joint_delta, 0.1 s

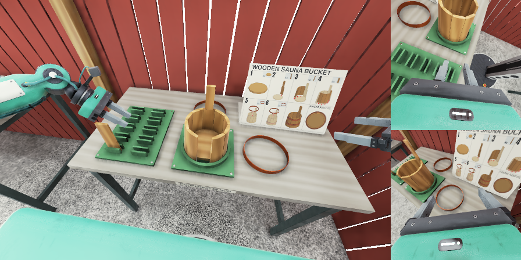R joints 122 101 -115 126 -74 43 -19, 495 -387 1065, 64 55 -54, 64 -77 -1, 110. L joints 113 83 -114 117 -51 61 -54, 478 313 1017, 10 -69 -71, -98 -20 6, 38. Torso joints 599. Base. Camera 130 12 1390, 66 10 -74, 15 -99 0

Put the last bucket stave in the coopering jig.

L483522515430532586393500 B500500500
